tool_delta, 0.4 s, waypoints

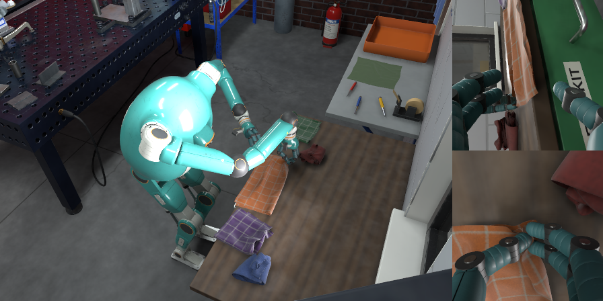R 225 1281 1233, 4 100 -1, 89 -4 -45, 0, tips 0 -4 142, 12 6 145, -12 7 145. L 92 1282 1311, 34 26 -91, -10 97 24, 57, tips 0 38 145, 12 -36 147, -12 -36 147. Base. Camera 2078, -3 70 71, 100 4 0

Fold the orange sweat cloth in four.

R499490497500500500500t500515492i500485493m500485493 L500500499500500500501t500500500i500500500m500500500 B500500500
